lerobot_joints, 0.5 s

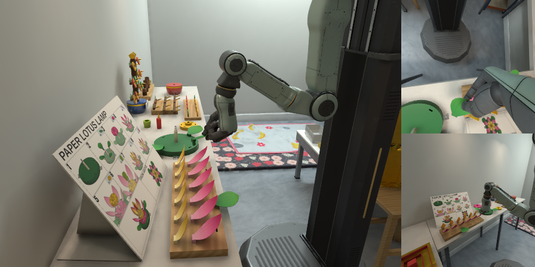R joints -1 -10 132 -1 -110 -130, 419 -42 119, 55 -47 -70, -38 60 -70, 0, tips 20 46 149, 22 63 150, 8 53 80, -13 50 71. Torso joints 650. Base. Camera 624 878 517, -18 -91 -38, -98 19 0
{"j1.pos": -0.7, "j2.pos": -10.1, "j3.pos": 132.4, "j4.pos": -0.8, "j5.pos": -110.4, "j6.pos": -130.0, "grip.pos": 0, "thumb_x.pos": 19.7, "thumb_y.pos": 45.8, "thumb_z.pos": 148.6, "index_x.pos": 22.3, "index_y.pos": 62.6, "index_z.pos": 150.1, "middle_x.pos": 8.1, "middle_y.pos": 53.5, "middle_z.pos": 80.2, "ring_x.pos": -13.2, "ring_y.pos": 49.9, "ring_z.pos": 71.2, "t1.pos": 650.1, "forward.pos": 0.0, "left.pos": 0.0, "turn_left.pos": 0.0}

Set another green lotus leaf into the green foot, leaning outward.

{"j1.pos": 13.1, "j2.pos": -7.5, "j3.pos": 124.7, "j4.pos": 1.1, "j5.pos": -107.5, "j6.pos": -135.5, "grip.pos": 0, "thumb_x.pos": 20.4, "thumb_y.pos": 50.5, "thumb_z.pos": 147.2, "index_x.pos": 23.2, "index_y.pos": 57.6, "index_z.pos": 148.5, "middle_x.pos": 8.1, "middle_y.pos": 53.5, "middle_z.pos": 80.1, "ring_x.pos": -13.1, "ring_y.pos": 49.9, "ring_z.pos": 71.1, "t1.pos": 650.2, "forward.pos": 0.0, "left.pos": 0.0, "turn_left.pos": 0.0}
